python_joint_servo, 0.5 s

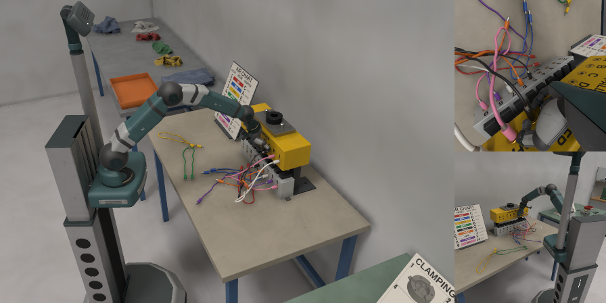R joints -22 42 80 30 -105, 704 216 1014, 69 -35 -63, -19 75 -63, 15, tips 17 26 106, 17 67 108, 6 45 63. Torso joints 669. Base. Camera 516 -1315 2060, 0 83 -56, 100 -1 -1
arm.servo_j([-0.377, 0.732, 1.396, 0.530, -1.834])
arm.gripper.move(0.015)
arm.move_thumb(0.017, 0.026, 0.106)
arm.move_index(0.017, 0.067, 0.108)
arm.move_middle(0.006, 0.045, 0.063)
torso.move(0.669)
base.move(0.000, 0.000, 0.000)

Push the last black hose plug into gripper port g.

arm.servo_j([-0.394, 0.650, 1.475, 0.530, -1.827])
arm.gripper.move(0.016)
arm.move_thumb(0.017, 0.025, 0.107)
arm.move_index(0.017, 0.068, 0.108)
arm.move_middle(0.006, 0.044, 0.080)
